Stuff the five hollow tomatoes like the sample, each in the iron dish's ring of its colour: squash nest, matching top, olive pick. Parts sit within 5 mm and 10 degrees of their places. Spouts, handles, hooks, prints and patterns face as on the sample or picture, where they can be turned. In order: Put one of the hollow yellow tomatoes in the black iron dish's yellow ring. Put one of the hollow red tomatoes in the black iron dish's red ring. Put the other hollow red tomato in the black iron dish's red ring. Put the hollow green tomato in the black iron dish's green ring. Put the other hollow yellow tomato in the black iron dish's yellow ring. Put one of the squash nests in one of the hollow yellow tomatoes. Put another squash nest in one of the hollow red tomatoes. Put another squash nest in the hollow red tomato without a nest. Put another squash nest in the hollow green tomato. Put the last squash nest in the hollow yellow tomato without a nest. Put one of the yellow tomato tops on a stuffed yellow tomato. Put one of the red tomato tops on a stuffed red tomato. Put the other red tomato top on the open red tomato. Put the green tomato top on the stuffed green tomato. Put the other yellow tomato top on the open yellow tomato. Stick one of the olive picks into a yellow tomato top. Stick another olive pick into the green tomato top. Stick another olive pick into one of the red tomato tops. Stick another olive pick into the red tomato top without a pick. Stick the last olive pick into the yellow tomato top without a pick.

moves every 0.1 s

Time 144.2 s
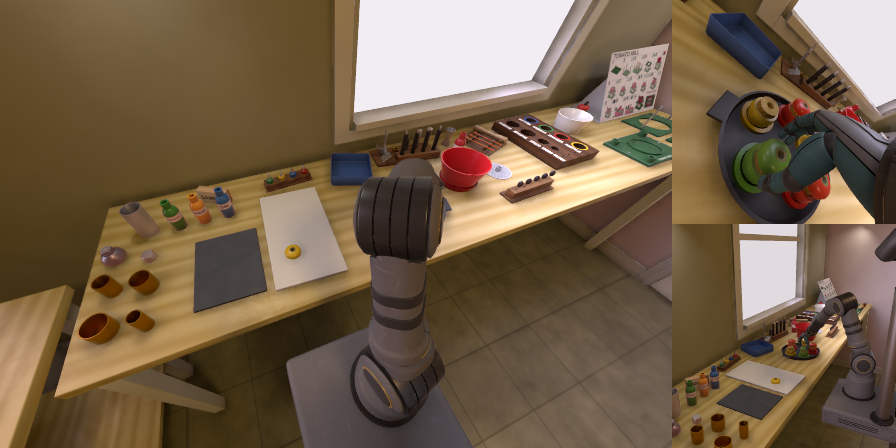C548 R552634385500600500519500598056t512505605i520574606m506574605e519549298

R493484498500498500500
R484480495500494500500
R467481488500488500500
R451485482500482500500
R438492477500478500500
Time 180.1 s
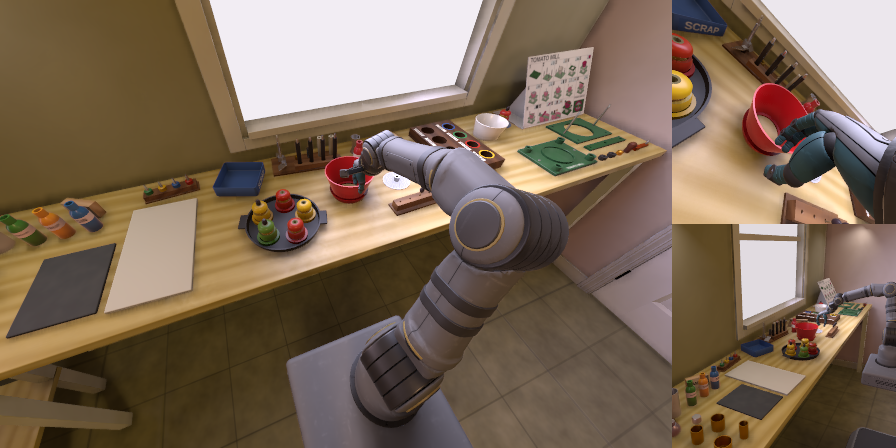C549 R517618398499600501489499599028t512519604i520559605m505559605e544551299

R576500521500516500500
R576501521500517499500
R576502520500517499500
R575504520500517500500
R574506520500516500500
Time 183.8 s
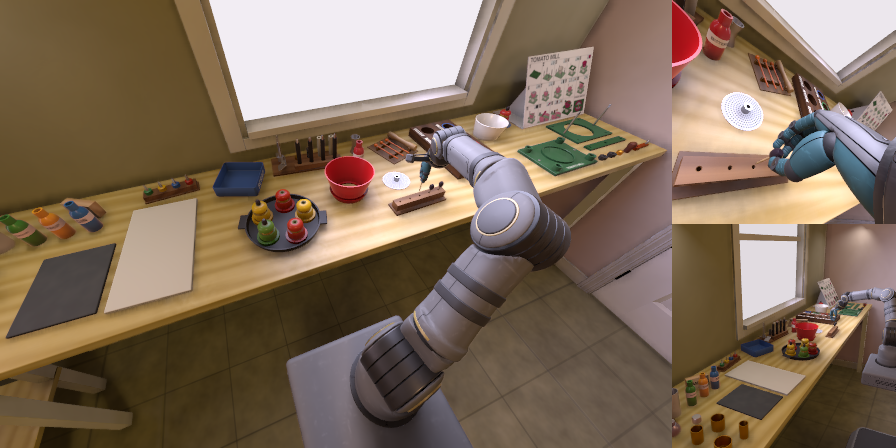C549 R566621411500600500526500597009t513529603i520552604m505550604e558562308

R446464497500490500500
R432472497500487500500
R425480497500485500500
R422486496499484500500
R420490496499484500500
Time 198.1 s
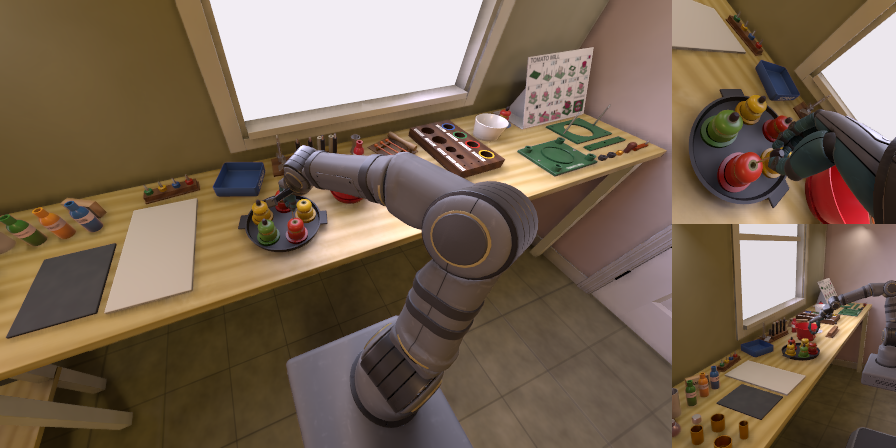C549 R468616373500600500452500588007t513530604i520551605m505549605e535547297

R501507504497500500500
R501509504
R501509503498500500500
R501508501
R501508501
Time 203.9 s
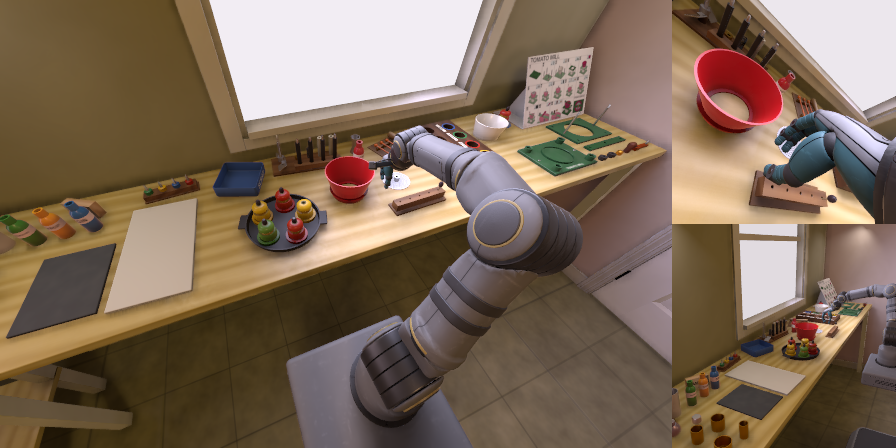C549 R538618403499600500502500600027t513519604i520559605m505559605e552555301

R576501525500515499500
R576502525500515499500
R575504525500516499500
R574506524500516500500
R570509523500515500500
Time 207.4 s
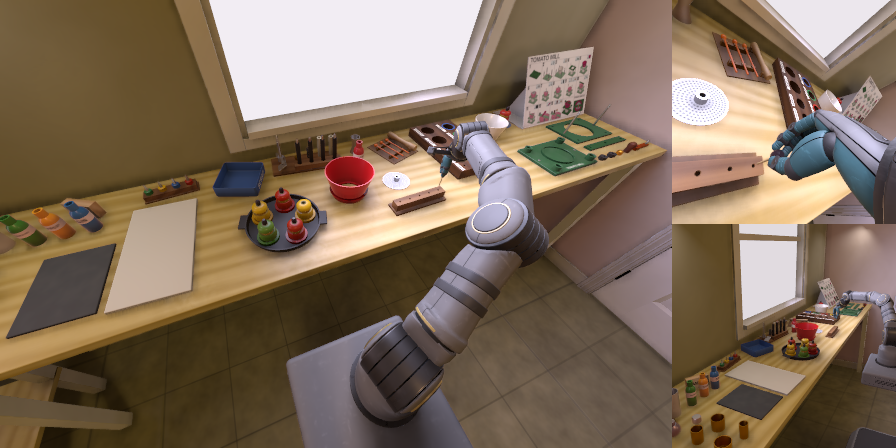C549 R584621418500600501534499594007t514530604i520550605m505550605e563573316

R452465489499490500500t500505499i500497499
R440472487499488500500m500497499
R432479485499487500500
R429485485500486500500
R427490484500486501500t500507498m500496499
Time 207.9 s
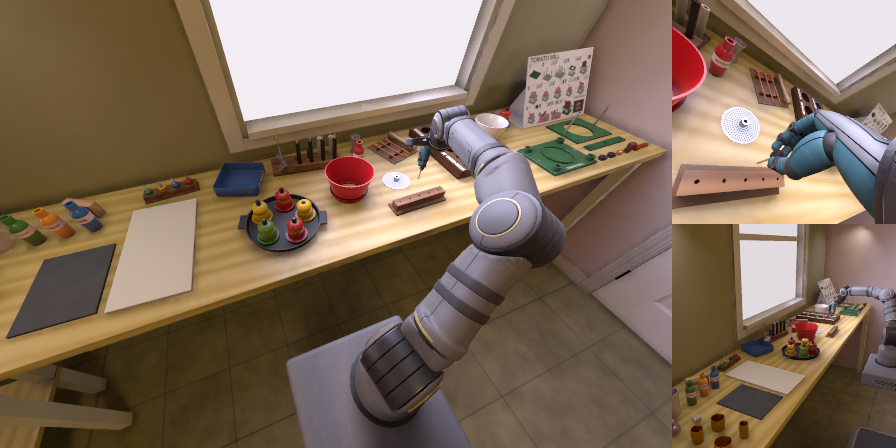C549 R560611413500600501519499598008t514530604i520549605m505550605e558563309

R427494484500486501500t500508497i499497499m500496498
R427496484500485500500t500509497i499496499m500495498
R427498484499485500500
R427499484500485500500
R427500484499486500500
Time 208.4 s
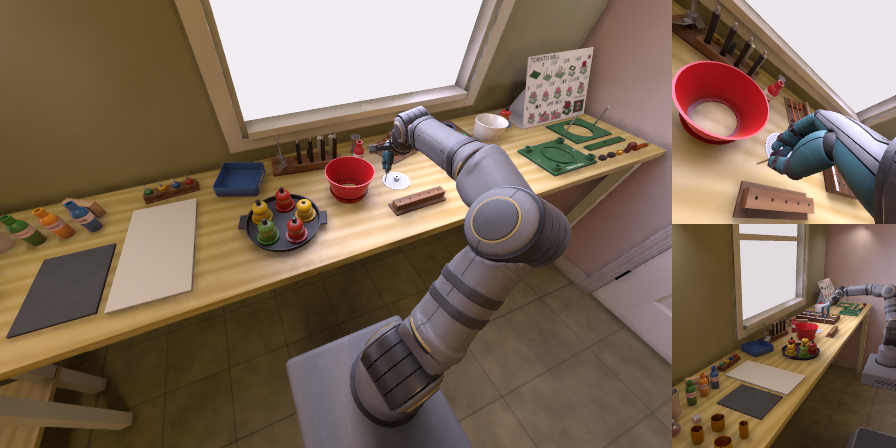C549 R533610407500600501500499600007t514530604i520549605m505550605e553557305

R427500484500486501500
R427500484500486501500
R427500484500485501500
R428500484500485500500
R427500485500485500500
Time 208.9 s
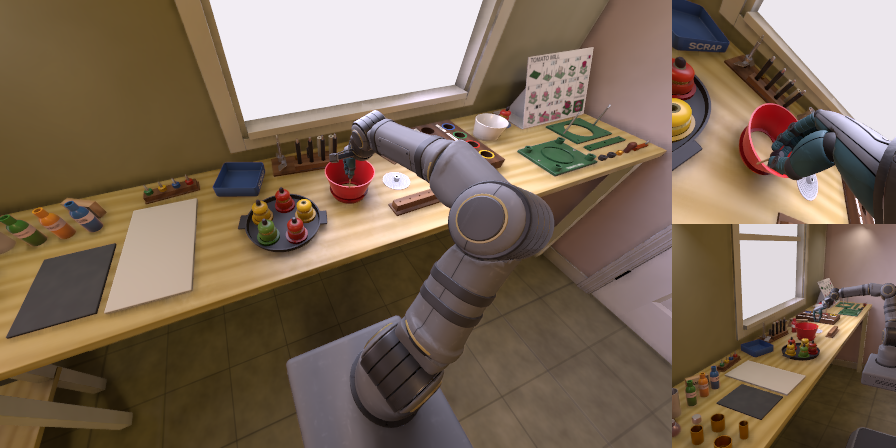C549 R505610401500600501481499598007t514530604i520549605m505550605e546554305

R427501485500486500500
R428503485500486500500
R432506485500487500500
R439509486500488500500
R452512489499490501500
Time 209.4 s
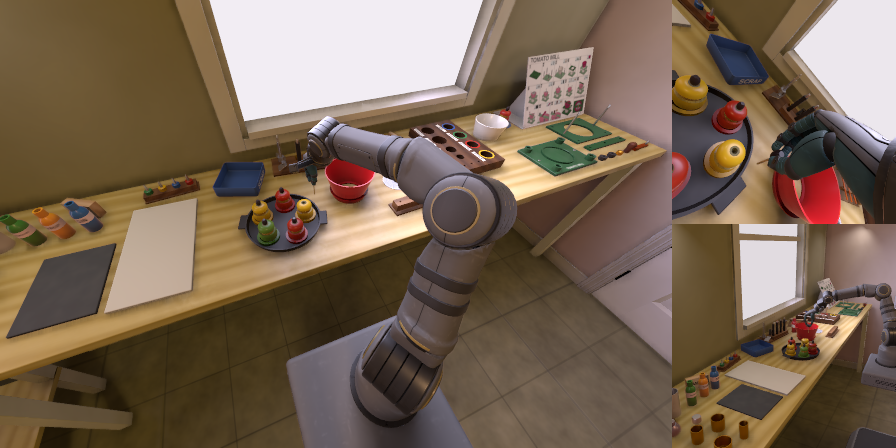C549 R479612395500600501464500593007t514530604i520549605m505550605e539554310

R467514493500493501500
R481511496
R491507499500498500500
Rt499508497
hold
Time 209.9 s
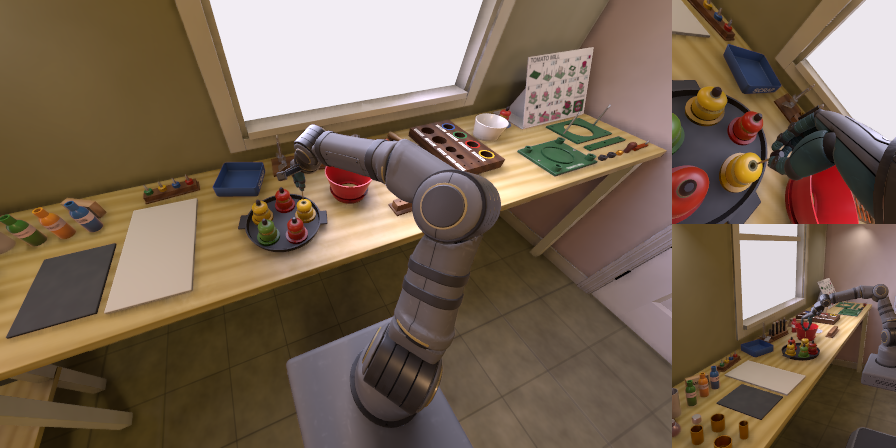C549 R472616394500600500460500591007t513530604i520549605m505550605e537555313

hold
hold
R501503502498500500500
R501506503495500501500
R501508503
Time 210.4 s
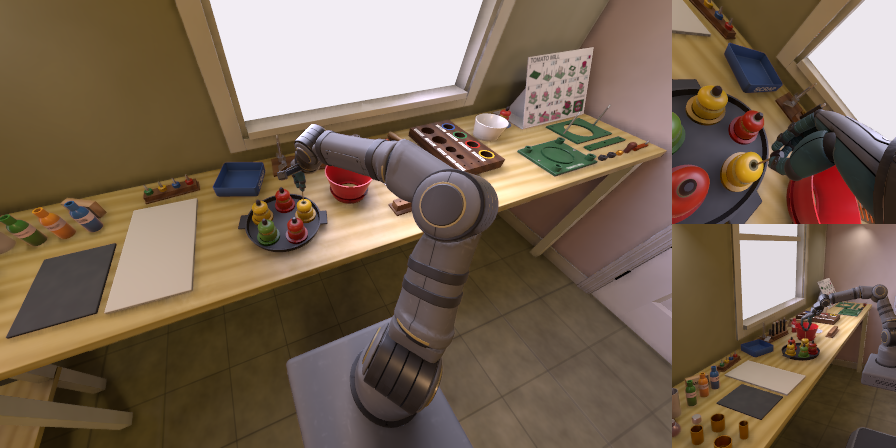C549 R472617394500600498460502591007t513530604i520549605m505550605e537556314

R500508502
R500508501
R500507500
R500505500
R500503500t500506498i499497499m500496498
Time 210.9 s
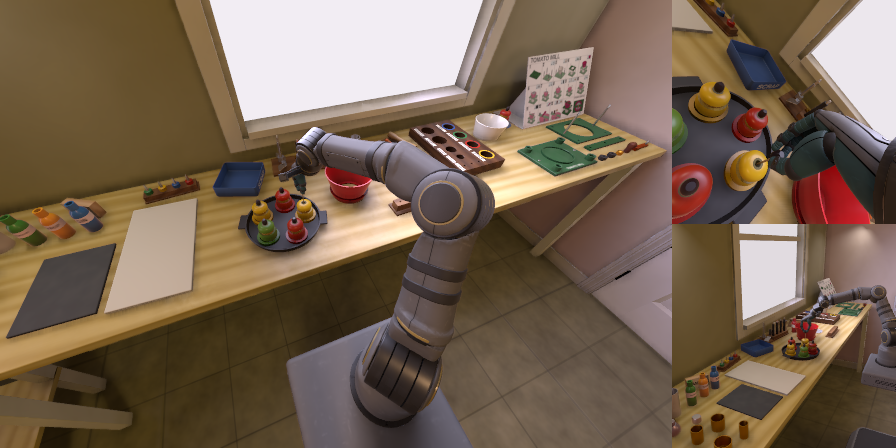C549 R472619394499600496460503591007t513530604i520549605m505550605e537558316

Rt500502500i500499500m500499500
Rt500499500i500501500m500501500
Rt500499500i500501500m500502500
Rt500499500i500502500m500502500
Rt500499500i500502500
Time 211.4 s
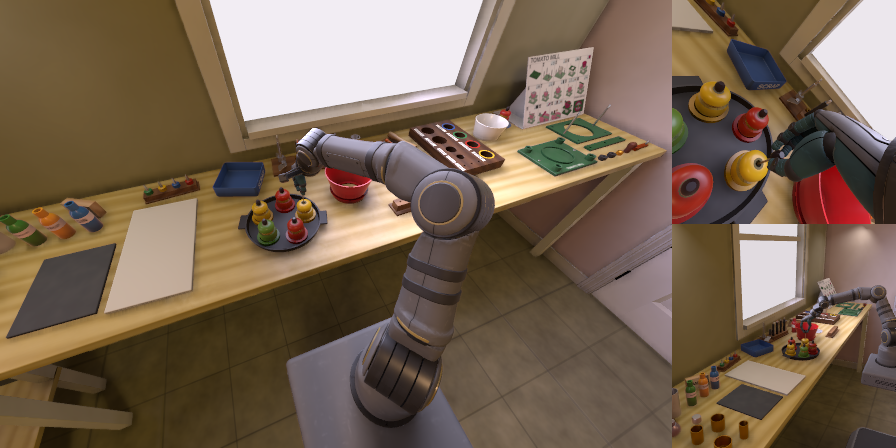C549 R472620394499600496459503591011t513528604i520551605m505553605e537558316

Rm500501500
hold
R501499500t500498500i500503500m500502500
R501493501501500499500t500492500i500507500m500506500
R500488501503500499500i500507500
R498484504504500499500
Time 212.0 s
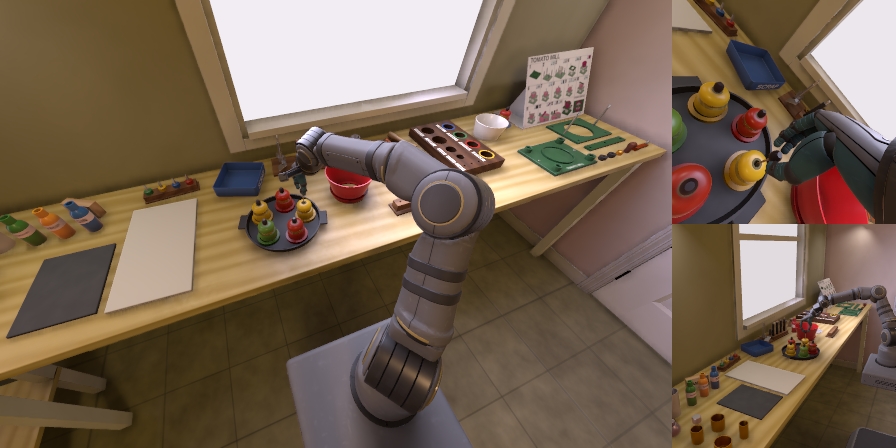C549 R472618394500600497459503591023t513522604i520557605m505558605e537557315

R497484507504500500500
R495488512
R495494515
R496500513
R498504508
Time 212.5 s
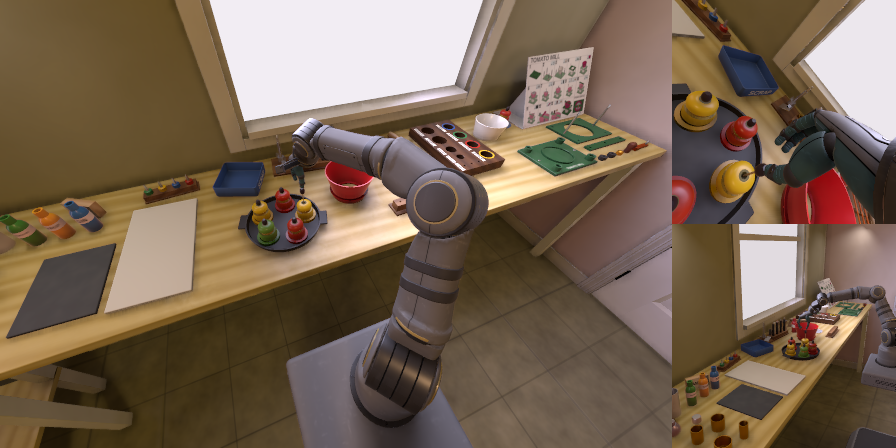C549 R470614398500600500459500591027t513520604i520559605m505559605e536558317

R499509504
R499513501
R500518501
R500521500
R500522500
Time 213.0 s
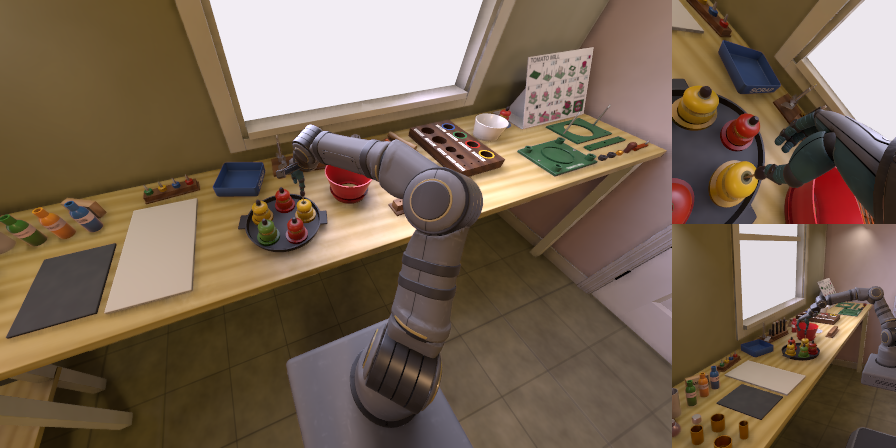C549 R470619399500600500460500591027t513520604i520559605m505559605e535559319

R500523500
R501522500
R500521500t500499501
R501515501
hold
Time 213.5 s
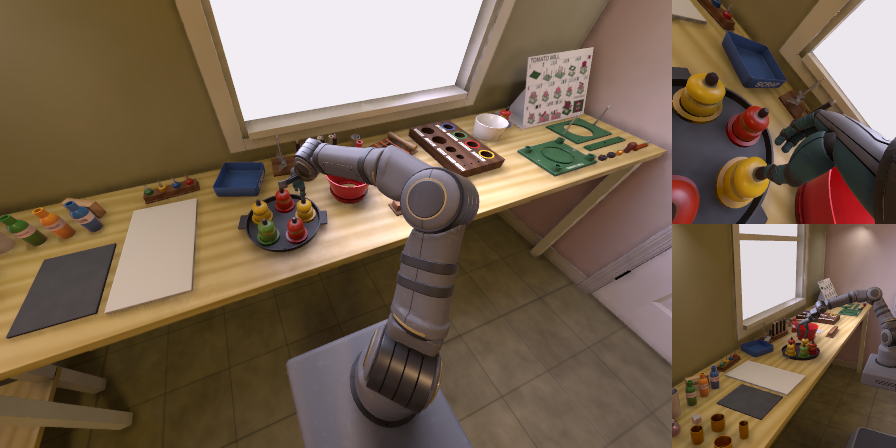C549 R470626399500600501459499591027t512519604i520559605m505559605e535560320

R501508501
hold
hold
hold
hold
hold
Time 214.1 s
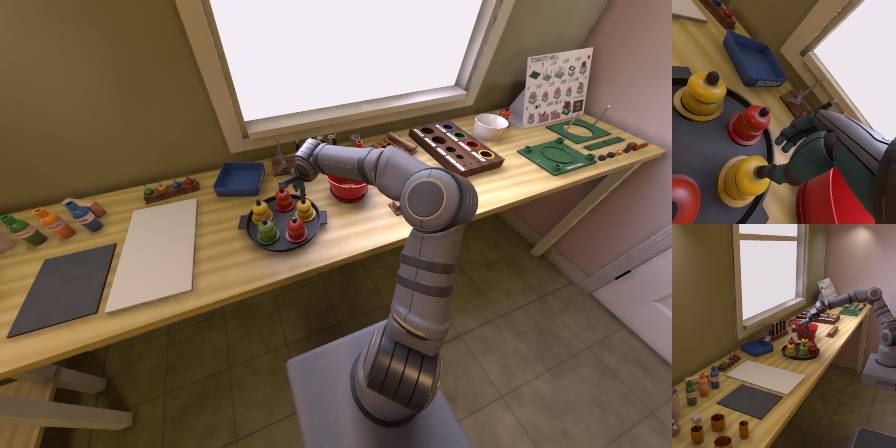C549 R470627399500600500459500591027t512520604i520559605m505559605e535561321

hold
Rt501498500
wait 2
R501503501
R501497501
R501489501
R500480501
R503466494
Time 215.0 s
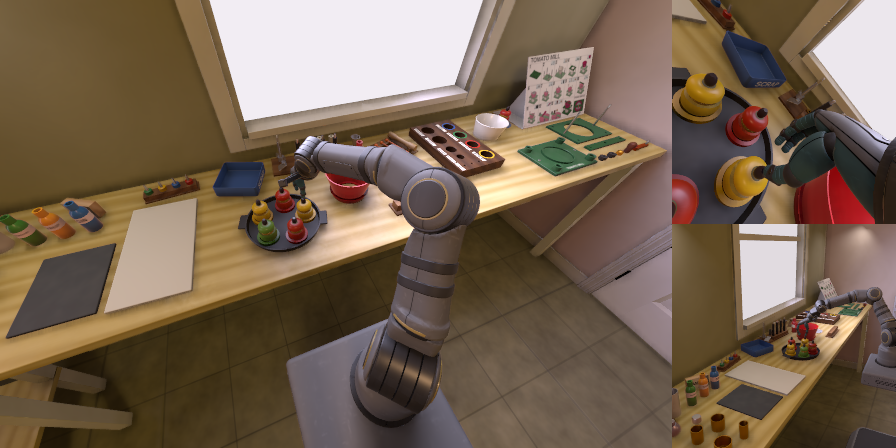C549 R470625399500600500459500591028t513518604i520559605m505559605e535560320

R508454483t500501500
R515452468
R521460452
R523475448
R521488452
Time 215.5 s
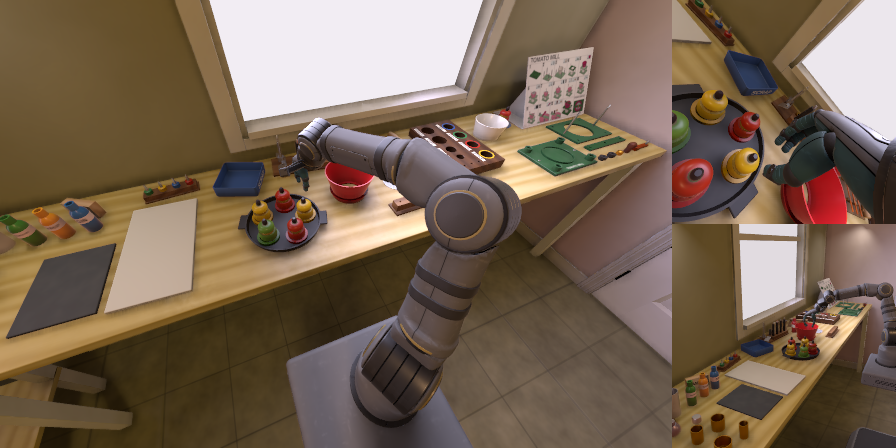C549 R475610390499600501460499591028t513519605i520559605m505559605e540552305

R515497466
R509501480
hold
hold
hold
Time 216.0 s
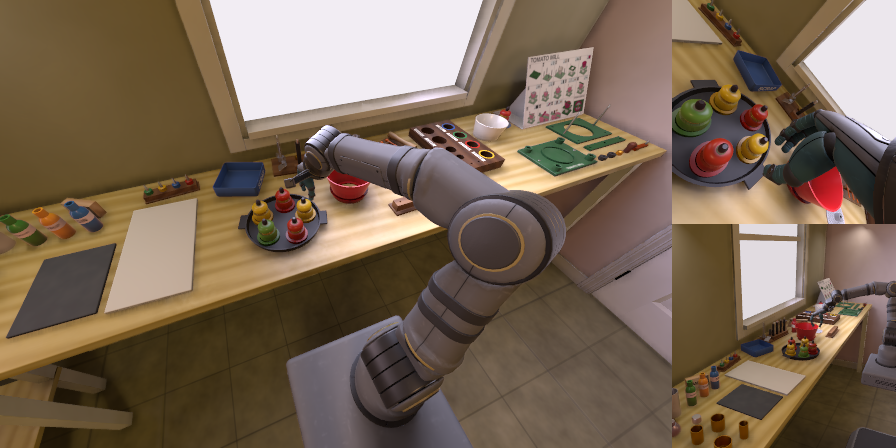C549 R479608379500600501460499591028t513519605i520559605m505559605e542549296

R500500500
hold
hold
hold
hold
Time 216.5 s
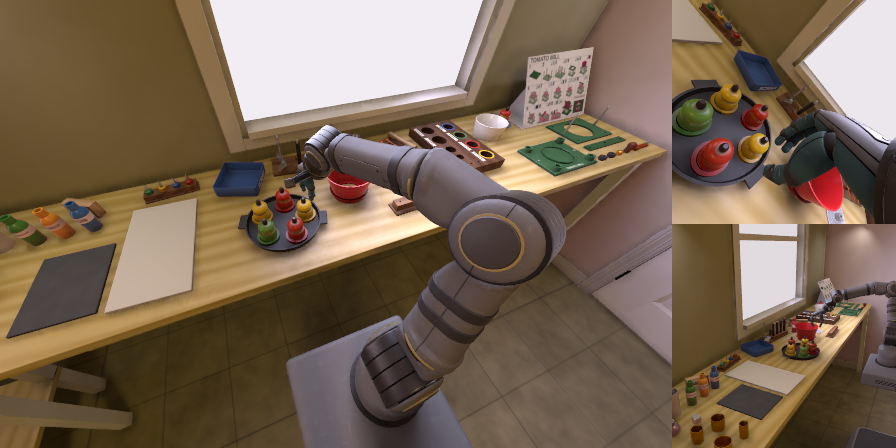C549 R479608379500600500459500591028t513519605i520559605m505559605e542549296

hold
hold
hold
hold
hold
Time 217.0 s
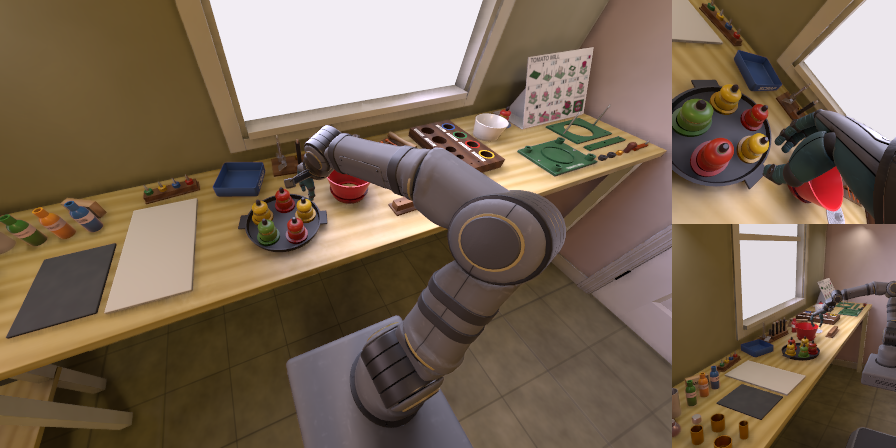C549 R479608379500600500459500591028t513519605i520559605m505559605e542549296

done
